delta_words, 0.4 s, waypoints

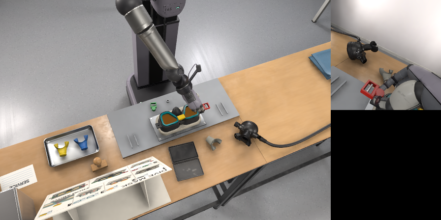R 204 1064 619, 44 89 15, 33 -1 -94, 5, tips 13 26 104, 14 50 105, 5 38 52, -9 36 46. Base. Camera 1163, 5 87 49, 100 -5 0

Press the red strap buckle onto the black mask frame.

R right 1 down 11 near 2 tipnear 1 ccw 3 tipleft 1 close 5t501512496i501489496m500500500r500500500 B500500500
